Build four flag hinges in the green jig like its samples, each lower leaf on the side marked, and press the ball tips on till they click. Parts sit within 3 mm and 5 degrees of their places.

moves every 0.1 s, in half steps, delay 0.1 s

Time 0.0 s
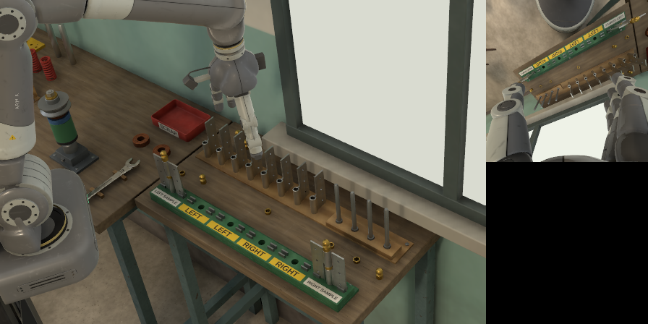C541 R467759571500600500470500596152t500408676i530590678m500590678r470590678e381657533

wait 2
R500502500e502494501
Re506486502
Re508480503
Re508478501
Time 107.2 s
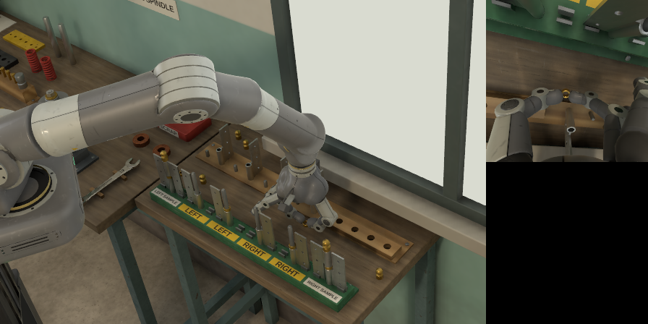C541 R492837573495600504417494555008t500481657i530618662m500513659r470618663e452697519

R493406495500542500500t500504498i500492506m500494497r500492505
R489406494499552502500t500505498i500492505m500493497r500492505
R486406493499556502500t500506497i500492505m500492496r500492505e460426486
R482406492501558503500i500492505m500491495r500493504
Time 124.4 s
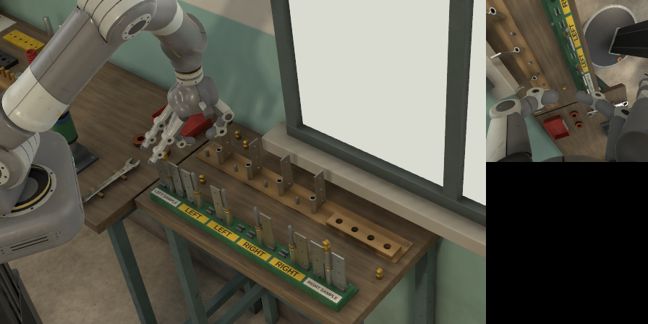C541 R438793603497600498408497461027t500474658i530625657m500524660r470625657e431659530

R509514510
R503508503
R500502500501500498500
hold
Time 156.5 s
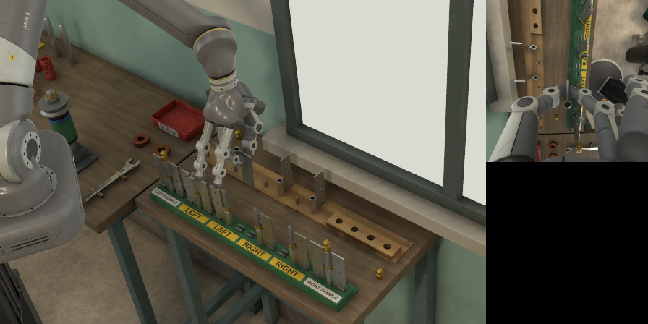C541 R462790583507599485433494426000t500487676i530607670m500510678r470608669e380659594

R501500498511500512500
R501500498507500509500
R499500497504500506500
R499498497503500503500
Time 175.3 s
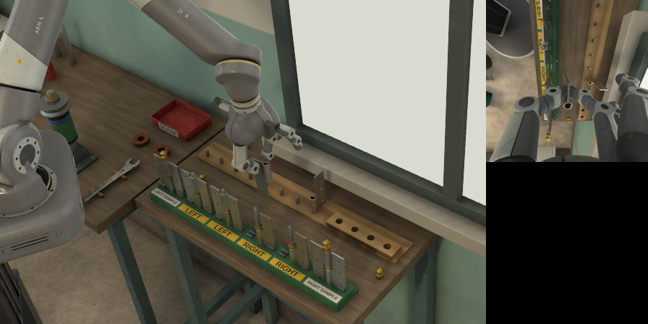C541 R471790574502600508567493574000t500490675i530595676m500510678r470596676e396657586

R467492455511500506500
R461512446513500506500
R471532460511500506500
R486544480507500505500
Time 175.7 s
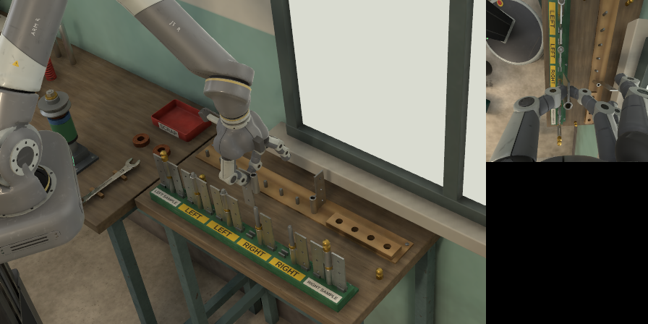C541 R464790564498599516567490573000t500490675i530595676m500510678r470595676e398653578

R496536494
R499522497
R499508497
hold
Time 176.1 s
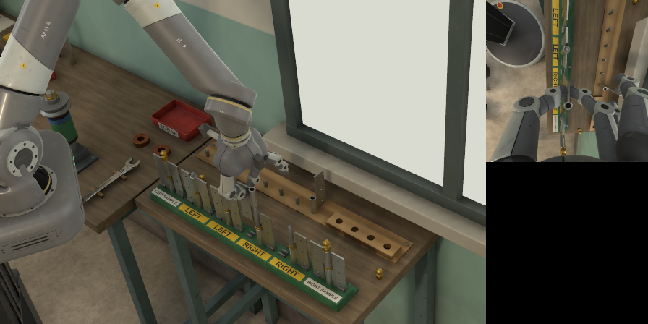C541 R463798562496598518567489573000t500490675i530595676m500510678r470595676e405656577

hold
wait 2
R500500500
R499504502502502501500
R499508502503502499500
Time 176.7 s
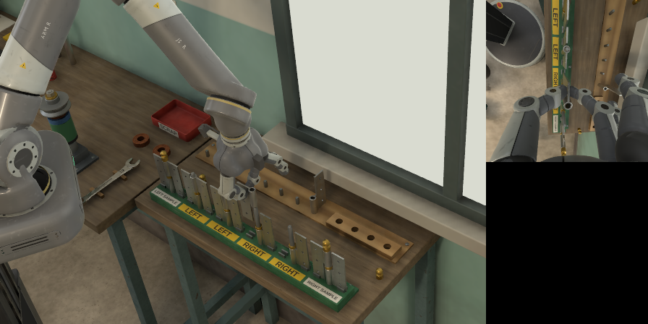C541 R463798563496598518567489573000t500490675i530595676m500510678r470595676e405656578

R500508500
R500508500
R500508500
R500508500
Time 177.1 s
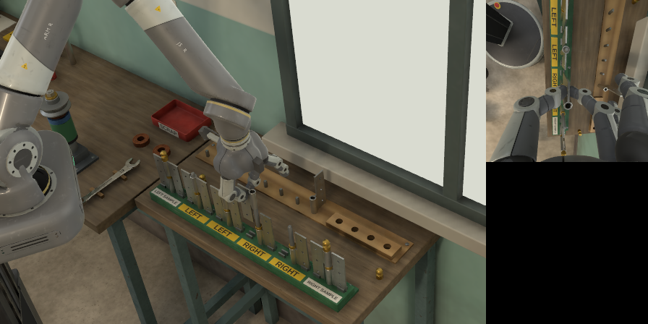C541 R462800563497598519568488573000t500490675i530595676m500510678r470595676e406657578

R501508498
R501508498
R500506500
hold
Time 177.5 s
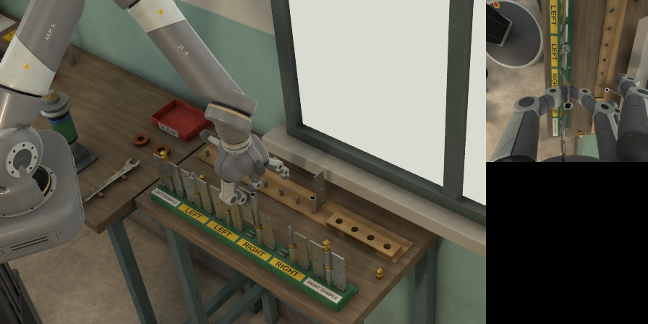C541 R463802563497598519568488572000t500490675i530595676m500510678r470595676e408658578

hold
hold
R500514500
R500530500
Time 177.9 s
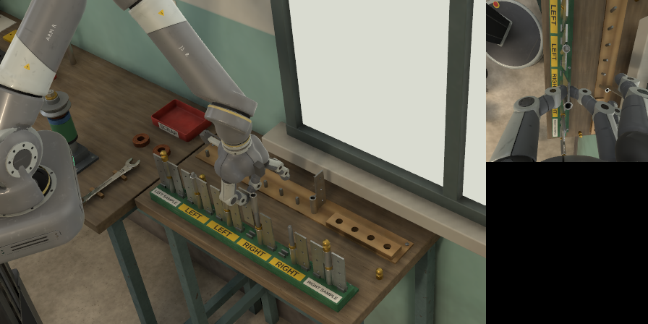C541 R463802563497598519568488572000t500490675i530595676m500510678r470595676e408658578

R500536500
R500536500
R500528500
R498520499
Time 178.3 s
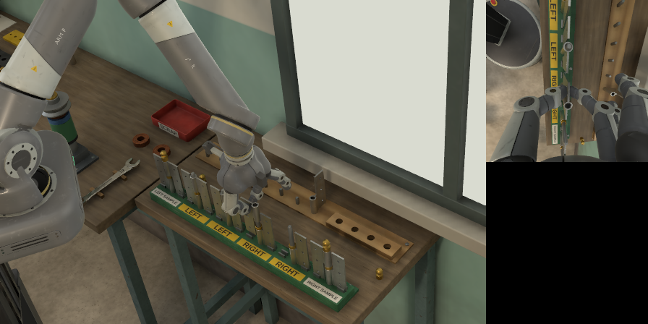C541 R463811563497598519568489572000t500490675i530595676m500510678r470595676e412663579

R501514498
R501512498t500516493m500473486
R500506500t500505498m500490496
R500502500t500499500m500501500
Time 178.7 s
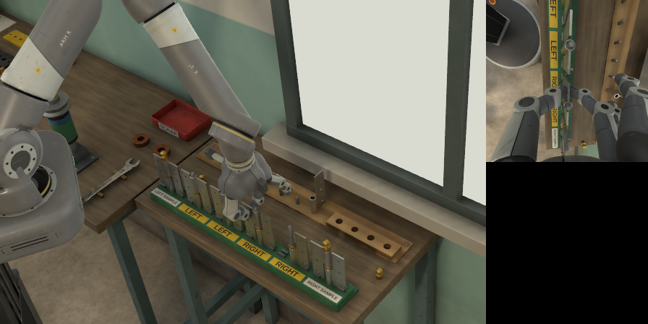C541 R463814563497598519568488572000t500489675i530595676m500510678r470595676e415666580

Rt500498500m500502500
Rt500497500m500503500
Rt500496500m500503500
Rt500490500i500514493m500508500r500515492
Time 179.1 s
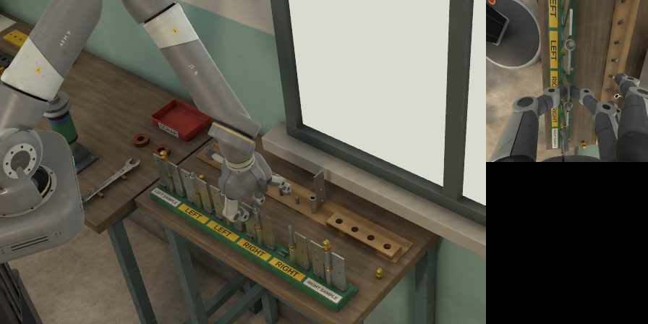C541 R463814563497598519568488572003t500487675i530595676m500513678r470595676e415666580

Ri500517491r500519489
Ri500517490r500519489
Ri500516489r500516489
R500488500i500513490r500511491
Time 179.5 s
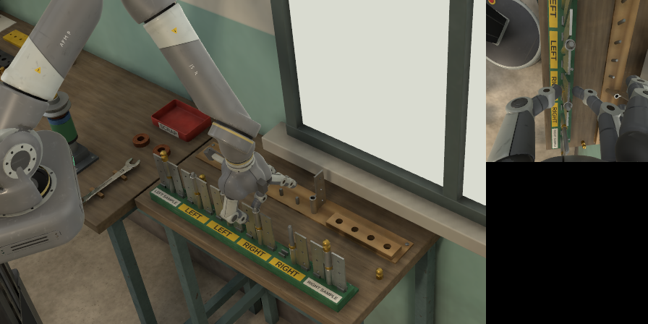C541 R463814563497598519568488572019t500478675i530612667m500520678r470615665e415666580

R500468500i500509492
R503448503499494497500i500505496r500505496
R513436511495482496500
R524438521492468493500i500501499
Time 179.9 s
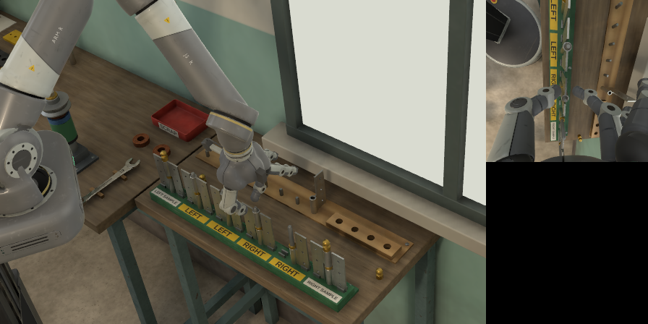C541 R463805563498598518565488575020t500477675i530624657m500521678r470621660e411661579

R535454527489456488500r500502498
R542470531489450483500
R546480533489446482500i500505496
R547486535491446482500i500505496
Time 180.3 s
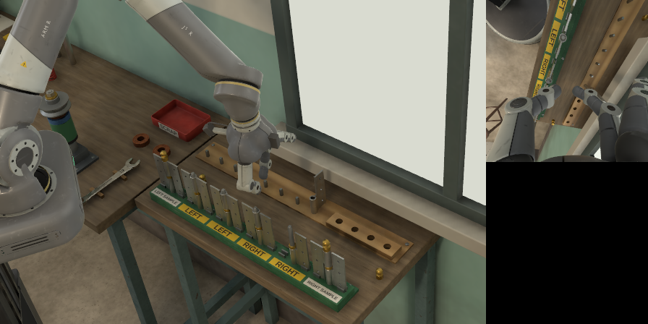C541 R472796570503599510534489593020t500477675i530620661m500521678r470624657e403657581

R547490535494446481500
R548496533498446480500i500502498
R548500532501446479500
R548506532502448477500
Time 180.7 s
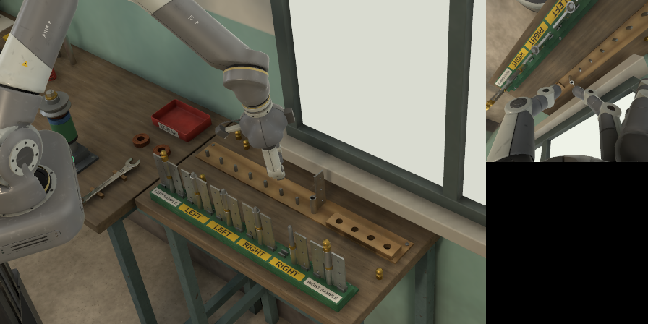C541 R483794577513599510491491599020t500477675i530624657m500521678r470624657e402658583

R548510532503448478500e527504484
R546514531507448479500
R547520529509448480500
R543526523510450482500
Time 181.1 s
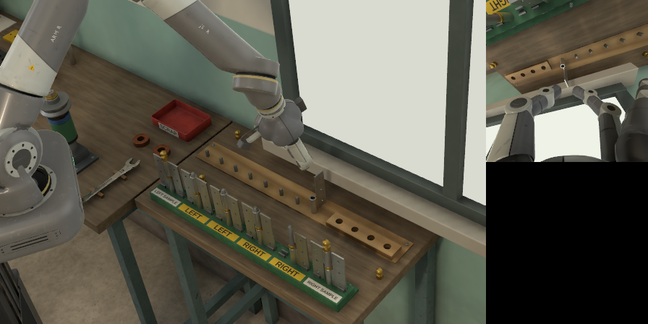C541 R493797585522595521451493587020t500477675i530625657m500521678r470624657e409660579

R536532519510456484500
R526538515508466488500
R516544510506478494500
R509540505506488496500
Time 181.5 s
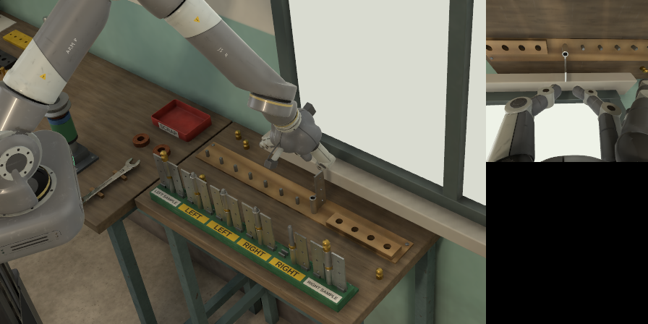C541 R501805589523591533426494567020t500477675i530625657m500521678r470624657e420665572

R504530501
R500516500
hold
hold
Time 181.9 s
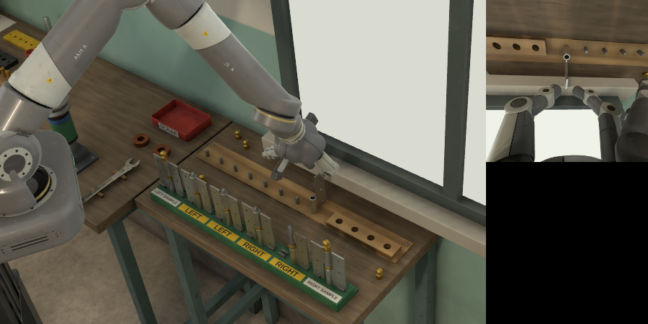C541 R502810590523590536424494565020t500477675i530625657m500521678r470624657e425669571

hold
R500518500
R500536500
R500550500
R498558499
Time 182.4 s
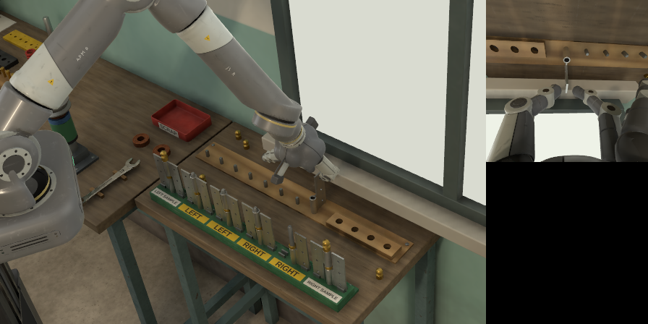C541 R502814590523590536424494565020t500477675i530625657m500521678r470624657e427672571

R499560497
R499558497t500503501m500495500
R498554499t500504501e518542508
R500544500t500505500m500495500e514538509
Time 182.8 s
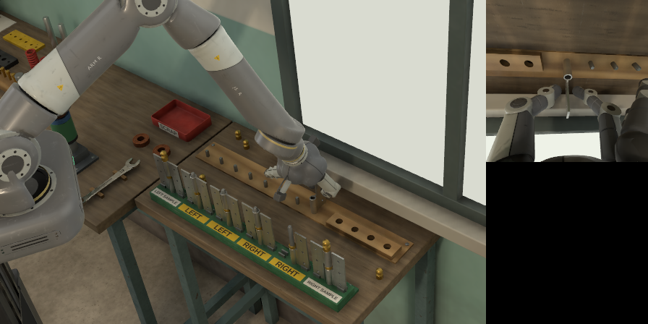C541 R501828589523590536424494565019t500478676i530625657m500520678r470624657e433681572

R500528500t500506500m500494500
R498514499t500506500m500494500
R500506500t500505500m500494500
R500504500t500506500m500494500
